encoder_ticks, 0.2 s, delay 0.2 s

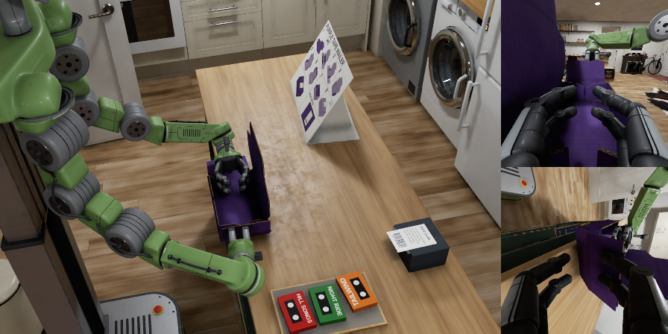R joints 33 -3 48 44 118 -151 -44, 466 -208 948, 7 85 -52, 4 52 86, 42, tips 19 -28 146, 18 30 147, -18 29 146, -18 -28 147. L joints 9 -2 44 29 124 -118 20, 491 26 956, 1 -100 -6, -100 -1 -1, 22, tips 19 19 146, 18 -19 147, -18 -19 146, -18 19 147. Torso joints 784. Base. Camera 366 -1218 2112, 11 75 -66, 98 -19 -5
2428,2017,2595,2544,3396,334,1548,42,19,-28,146,18,30,147,-18,29,146,-18,-28,147,2147,2030,2552,2373,3454,701,2279,22,19,19,146,18,-19,147,-18,-19,146,-18,19,147,784,0,0,2048

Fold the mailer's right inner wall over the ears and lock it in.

2357,2010,2601,2577,3357,382,1556,57,19,-34,146,18,41,146,-18,34,146,-18,-35,147,2148,2059,2515,2344,3479,684,2261,22,18,19,147,18,-19,147,-18,-21,147,-18,19,147,784,0,0,2048
